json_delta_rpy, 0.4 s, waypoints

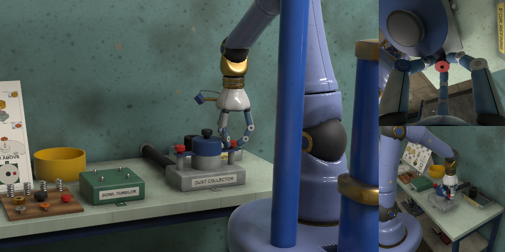R 438 33 110, 1 0 -100, 60 -80 0, 27, tips 0 -21 145, 21 6 145, -16 15 146. Base. Camera -1069 747 521, 91 -36 -22, -36 -93 1

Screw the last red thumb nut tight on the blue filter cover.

{"arm": {"position": {"x": -0.4, "y": -0.8, "z": 16.7}, "rotation": {"roll": -0.1, "pitch": 0.0, "yaw": 0.3}, "grip": 0.37, "thumb": {"thumb_x": 0.0, "thumb_y": -14.8, "thumb_z": 1.1}, "index": {"index_x": 10.8, "index_y": 11.7, "index_z": 1.1}, "middle": {"middle_x": -14.5, "middle_y": 3.4, "middle_z": 1.1}}, "base": {"forward": 0.2, "left": 0.0, "turn_left": 0.0}}
